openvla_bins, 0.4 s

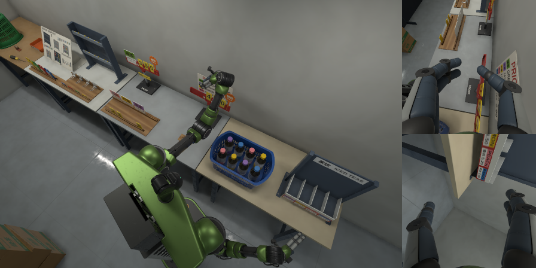R 530 614 1182, 83 -15 54, 15 -87 -47, 126, tips 0 -75 146, 12 74 147, -12 74 147. L 15 -333 1385, -70 11 71, 44 -72 54, 29, tips 0 24 145, 12 -22 146, -12 -22 146. Base. Camera 1442, -1 -52 -86

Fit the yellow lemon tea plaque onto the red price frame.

128 128 128 128 128 128 255 128 128 128 128 128 128 128 128 128 61 127 162 126 128 127 58 128 128 128 128 128 128 128 128 128 128 128 128
